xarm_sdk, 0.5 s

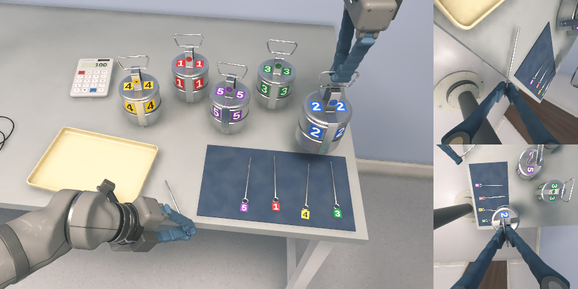R 575 -34 1068, 0 0 -100, 100 -6 0, 0. L 413 255 816, 25 -59 -77, 30 -70 64, 1. Camera 98 222 1490, 62 -5 -79, -7 -100 1
right.set_servo_cartesian([575.2, -34.4, 1068.1, -180.0, 0.1, 86.7])
right.set_gripper_position(0)
left.set_servo_cartesian([412.7, 254.8, 815.7, 140.0, 0.1, 23.1])
left.set_gripper_position(9)

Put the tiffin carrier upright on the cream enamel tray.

right.set_servo_cartesian([575.1, -34.6, 1069.1, -180.0, 0.1, 86.7])
left.set_servo_cartesian([402.8, 182.8, 896.4, 136.7, 0.1, 14.6])
left.set_gripper_position(0)
